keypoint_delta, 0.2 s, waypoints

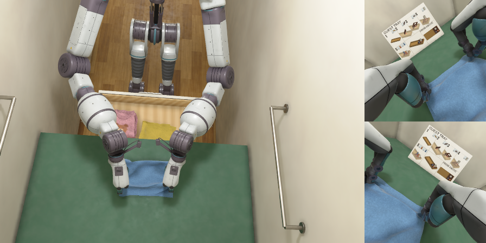R -97 1535 453, 2 100 -2, 9 -3 -100, 0, tips 18 48 152, 26 60 154, 7 60 152. L 103 1534 464, -2 100 -3, 12 3 99, 0, tips 20 -44 152, 32 -53 152, 6 -57 152. Base. Camera 2385, 10 88 46, 99 -11 0

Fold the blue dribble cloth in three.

R500490503500499500500499500t506521491i503485493m500497498 L500490503500500500500500500t504479492i497509496m501504498 B500500500
